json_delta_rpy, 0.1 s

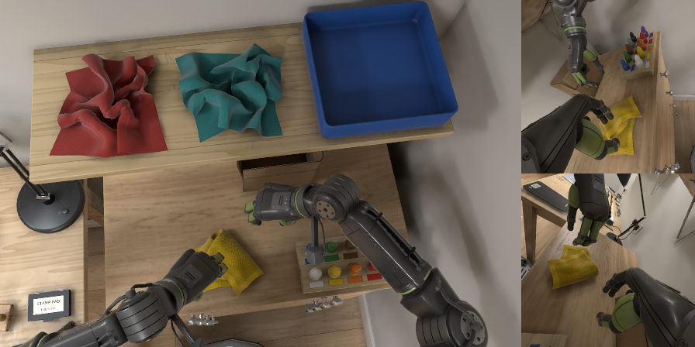R 480 -224 99, 1 0 -100, 39 92 0, 36, tips 15 21 124, 24 72 125, 7 72 125, -10 40 66, -21 39 59. L 385 -69 100, 2 -1 -100, -60 80 -2, 35, tips 15 -22 125, 24 -72 125, 6 -71 126, -10 -40 66, -22 -39 60. Base. Camera 277 -144 1044, 31 -8 -95, -22 -98 1

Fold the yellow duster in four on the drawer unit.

{"left": {"position": {"x": -0.1, "y": 2.1, "z": 0.3}, "rotation": {"roll": -0.2, "pitch": 0.2, "yaw": 1.0}}}
